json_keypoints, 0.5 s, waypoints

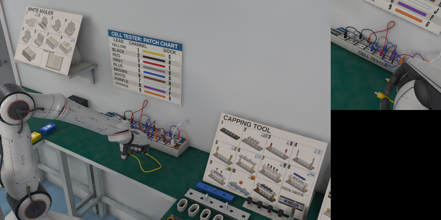R 524 -169 48, 10 20 -97, 96 -28 4, 0, tips 24 52 154, 26 79 157, 9 64 89, -14 61 79, -31 60 72. Base. Camera -620 -691 983, 83 26 -49, 29 -96 -1
{"arm": {"points": [511.7, -193.1, 164.8, 514.5, -165.9, 47.6, 533.7, -171.5, 48.4], "thumb": [24.2, 51.7, 154.4], "index": [26.5, 78.7, 156.8], "middle": [9.4, 63.9, 89.2], "ring": [-14.1, 60.5, 79.5], "little": [-31.2, 59.7, 72.0]}, "base": [0.0, 0.0, 0.000]}

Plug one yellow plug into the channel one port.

{"arm": {"points": [559.6, -80.2, 238.3, 572.6, -58.3, 120.6, 592.2, -58.8, 124.4], "thumb": [26.4, 65.0, 148.1], "index": [28.1, 66.3, 149.7], "middle": [9.4, 64.0, 89.2], "ring": [-14.2, 60.1, 79.7], "little": [-30.7, 59.7, 71.9]}}
